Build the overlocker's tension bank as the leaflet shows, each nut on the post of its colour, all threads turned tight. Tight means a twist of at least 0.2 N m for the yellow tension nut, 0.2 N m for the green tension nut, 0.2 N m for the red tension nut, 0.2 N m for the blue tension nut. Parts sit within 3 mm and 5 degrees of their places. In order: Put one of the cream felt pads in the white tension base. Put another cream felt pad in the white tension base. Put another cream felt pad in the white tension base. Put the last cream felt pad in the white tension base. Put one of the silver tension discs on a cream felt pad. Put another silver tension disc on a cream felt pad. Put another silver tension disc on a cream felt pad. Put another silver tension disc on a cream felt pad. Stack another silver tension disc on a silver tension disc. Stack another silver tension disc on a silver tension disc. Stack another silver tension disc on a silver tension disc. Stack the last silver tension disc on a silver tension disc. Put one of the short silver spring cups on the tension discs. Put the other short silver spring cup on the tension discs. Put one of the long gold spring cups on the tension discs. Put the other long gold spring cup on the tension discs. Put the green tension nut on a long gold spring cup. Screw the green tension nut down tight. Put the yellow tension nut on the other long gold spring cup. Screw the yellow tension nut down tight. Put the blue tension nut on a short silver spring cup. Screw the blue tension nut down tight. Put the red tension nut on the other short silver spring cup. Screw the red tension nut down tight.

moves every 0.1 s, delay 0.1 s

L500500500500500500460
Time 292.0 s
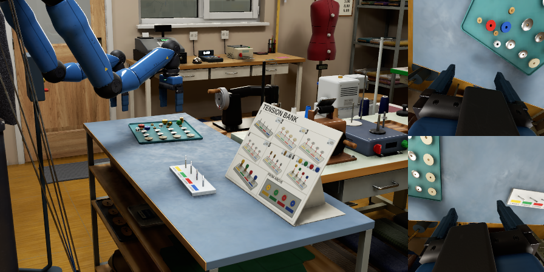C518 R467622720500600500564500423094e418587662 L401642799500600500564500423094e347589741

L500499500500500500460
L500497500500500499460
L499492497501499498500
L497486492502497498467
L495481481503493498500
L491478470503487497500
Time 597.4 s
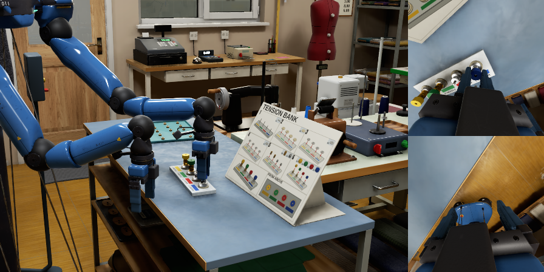C518 R457660579500600500474500403094e382625587 L501657627500600500460500408024e430601663

L500499501500553500500
L500499501500552500500
L500499500500548500500
L500499500500531500500
hold
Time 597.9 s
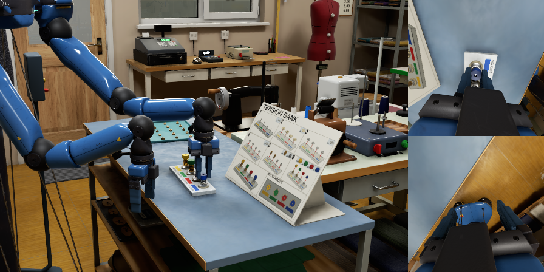C518 R457660579500600500474500403094e382625587 L501657627500600500402500482024e430601663

hold
hold
L500499501500508500500
L500499501500515500500
L500499501500518500500
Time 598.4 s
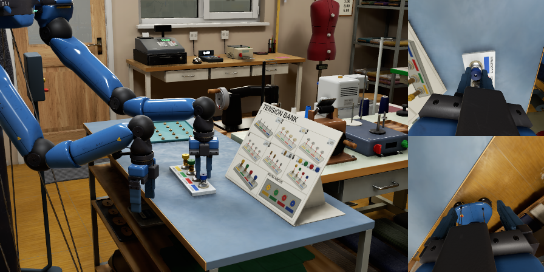C518 R457660579500600500474500403094e382625587 L501657627500600500400500496024e430601663

L500499501500518500500
L500499501500518500500
L500499501500518500500
L500499501500518500500
L500499501500518500500
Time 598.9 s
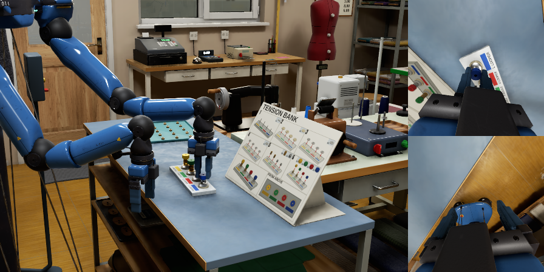C518 R457660579500600500474500403094e382625587 L501657627500600500404500529024e430601663

L500499501500519500500
L500499501500519500500
L500499501500519500500
L500499501500518500500
L500499501500511500500
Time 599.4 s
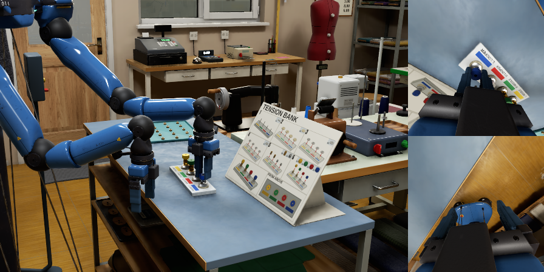C518 R457660579500600500474500403094e382625587 L501657627500600500419500559024e430601663

L500499501500505500500
hold
hold
L500499501500501500513
hold
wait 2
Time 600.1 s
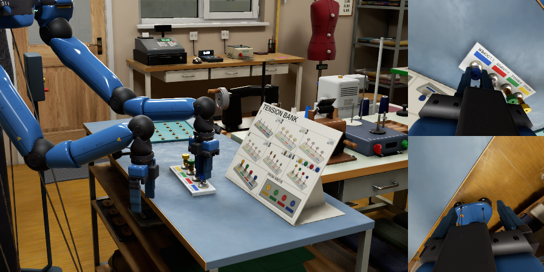C518 R457660579500600500474500403094e382625587 L501657627500600500425500566024e430601663

hold
L499500500500501500500
L499499499500501499500
L500497499499500498500
L500492500498500497500
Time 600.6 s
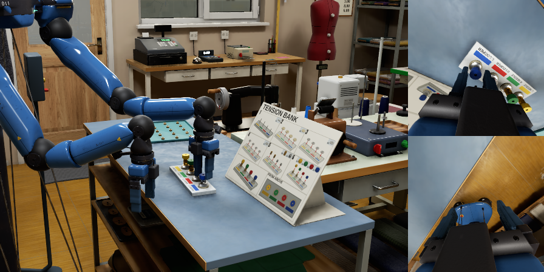C518 R457660580500600500474500403094e382625587 L501656627500600500425500567037e430601663

L500485502498500496500
L496483511498500496500
L491484525498500496500
L485489539499499496500
L481495549499498496500
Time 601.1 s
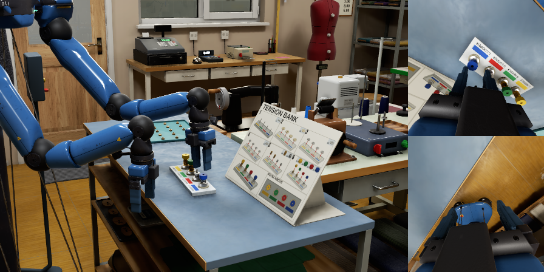C518 R457661579500600500474500403094e382625587 L500649632508600496426508566037e425609668

L479501555499496496500
L478503558499493496500
L477502559499491497500
L477502560499488497500
L478502560499486496500
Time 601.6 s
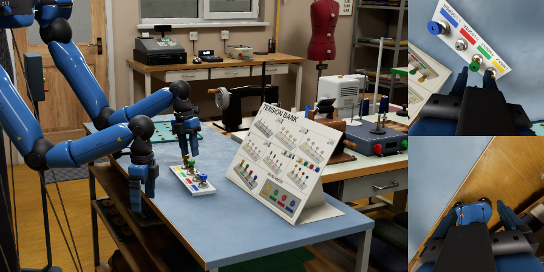C518 R457660580500600500474500403094e382625587 L488648661516598495421516558037e409625684

L477502560499484496500
L477503560500483497500
L477504560500483498500
L477505560500483499500
L476505560501483500500
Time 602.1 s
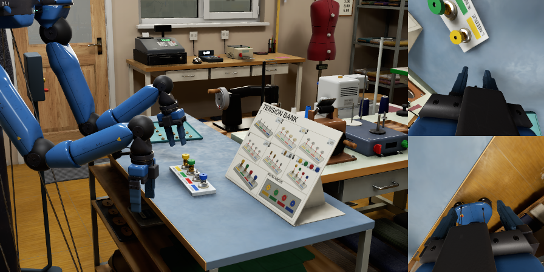C518 R457660580500600500474500403094e382625587 L475650693524597499408524533037e392633696

L476504560501483501500
L476503560501483501500
L476504560501483501500
L476504560500483501500
L476503561500482502500
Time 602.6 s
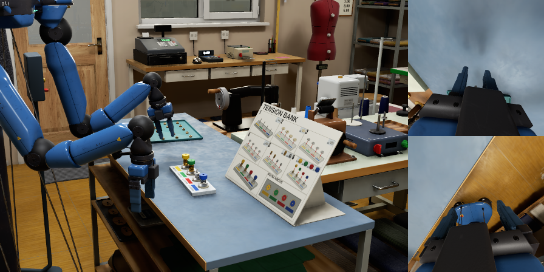C518 R457660579500600500474500403094e382625587 L462652726523597507403523503037e382635701

L475503561501482502500
L475503561501483502500
L475503560500483502500
L475503560499484502500
L475503560499485503500
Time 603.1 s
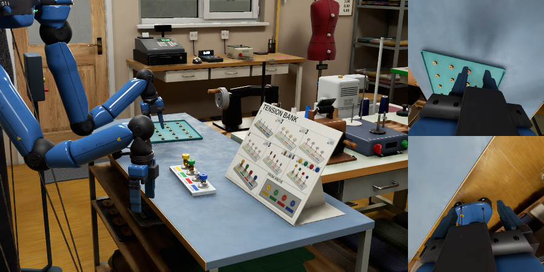C518 R457660579500600500474500403094e382625587 L448653758518598512406520471037e382634708

L475503560499487504500
L475504560498489504500
L476503559498492504500
L476503557498494504500
L477503551497496504500
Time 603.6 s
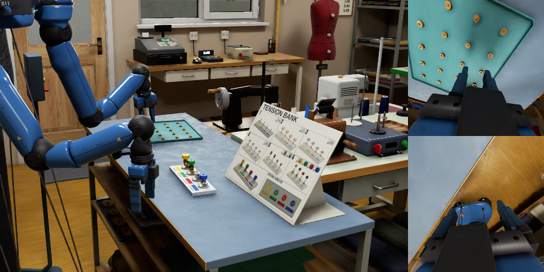C518 R457660579500600500474500403094e382625587 L435655790509599511414513451037e386630724

L481503543497498504500
L485504534497500503500
L490505523497500502500
L494504512497500502500
L497503504496500503500
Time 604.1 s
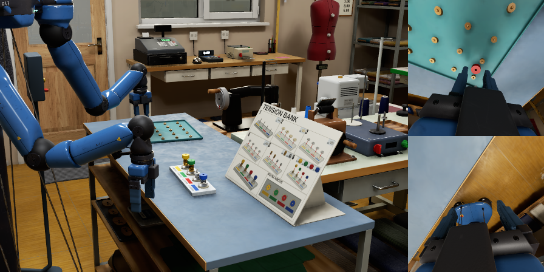C518 R457660580500600500474500403094e382625587 L425658811503600504415505448037e388622740

L499502500496500503500
hold
L500500500500500500500
hold
hold
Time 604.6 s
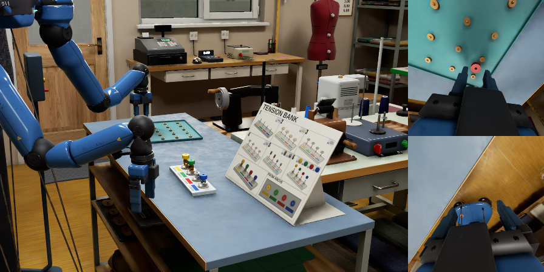C518 R457660580500600500474500403094e382625587 L424659812500600500415500448037e390620743

L499501500
L500504500
L500510500
L500514500
L500514500
L500511500
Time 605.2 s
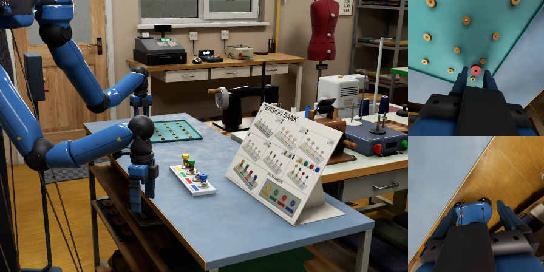C518 R457660580500600500474500403094e382625587 L424663812500600500415500448037e389621742

L500507500
L500503500500500500483
L500501500
hold
hold
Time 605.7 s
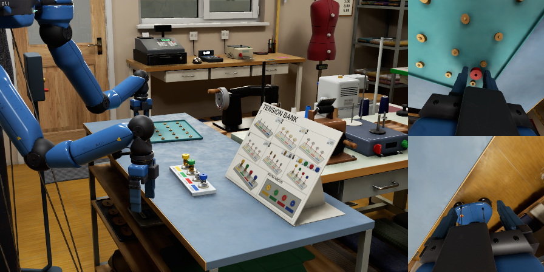C518 R457660580500600500474500403094e382625587 L425666812500600500415500448037e389621742

hold
hold
L500499500
L500498500502500499500
L500495500503500498500
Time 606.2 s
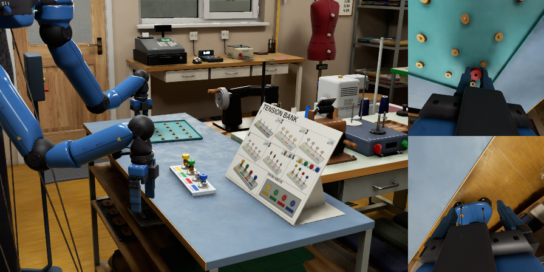C518 R457660580500600500474500403094e382625587 L425666812500600500415500448025e389621742

L500490500503500498500
L501485499504500498500
L504480492504500498500
L508478482503499498500
L513482470503497497500
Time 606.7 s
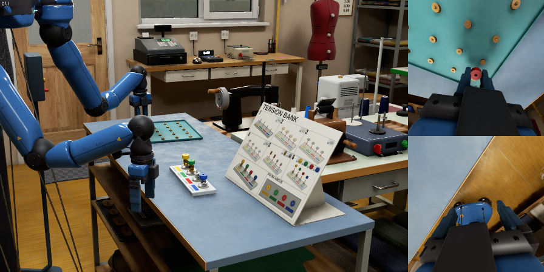C518 R457660580500600500474500403094e382625587 L426658810504600508415507448025e388623738

L517489460503494496500
L520494453502489495500
L522497450500483494500
L522498449499477493500
L522498448498471492500
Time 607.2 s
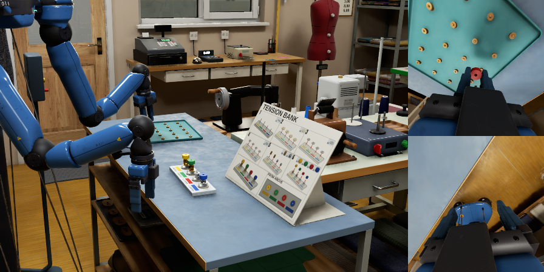C518 R457660579500600500474500403094e382625587 L437653786511598514430517431025e386630723

L522498448495465490500
L522498447493461489500
L522498447491458490500
L522498447489457490500
L522497447488458490500
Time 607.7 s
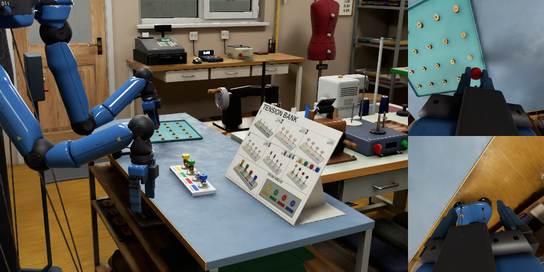C518 R457660579500600500474500403094e382625587 L449652757519597514495516401025e382634709

L522497447487458491500
L522498447486457493500
L522498447486457493500
L523497447485457494500
L522498446484458495500
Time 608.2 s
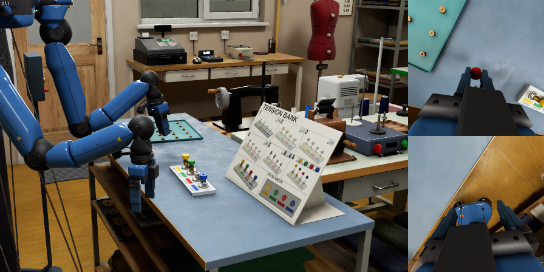C518 R457660580500600500474500403094e382625587 L461651728524597509569490428025e382635702

L522498446484458496500
L522497447484458497500
L522495447484457499500
L522495447484457500500
L522494447485458500500
